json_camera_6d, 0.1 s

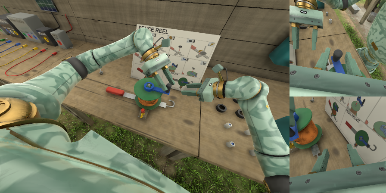R 210 -37 484, -63 -7 78, 64 -62 46, 48. L 97 -48 402, 53 84 8, -76 52 -40, 39. Base. Camera 454, 0 -60 -80
{"right": {"position": [0.210, -0.037, 0.484], "rotation": [-0.446, -0.784, -0.432, 0.638, -0.616, 0.462], "gripper": 0.048}, "left": {"position": [0.097, -0.048, 0.402], "rotation": [0.377, -0.153, -0.913, -0.757, 0.517, -0.399], "gripper": 0.039}, "base": [0.000, 0.000, 0.000]}

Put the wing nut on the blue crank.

{"right": {"position": [0.210, -0.037, 0.484], "rotation": [-0.446, -0.784, -0.432, 0.638, -0.617, 0.461], "gripper": 0.048}, "left": {"position": [0.086, -0.062, 0.396], "rotation": [0.399, -0.115, -0.910, -0.757, 0.519, -0.397], "gripper": 0.039}, "base": [0.000, 0.000, 0.000]}
